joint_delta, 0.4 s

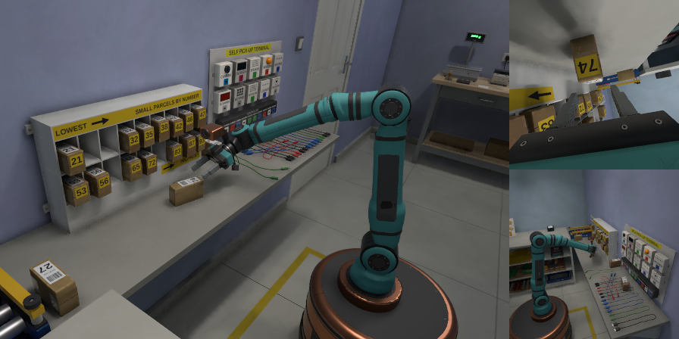R joints 6 5 114 79 53 -109, 781 95 104, 54 73 -42, -80 59 0, 59. Base. Camera 387 1201 728, 15 -88 -46, -97 -21 9

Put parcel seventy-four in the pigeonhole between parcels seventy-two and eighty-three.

R497510504510500483496 B500500500
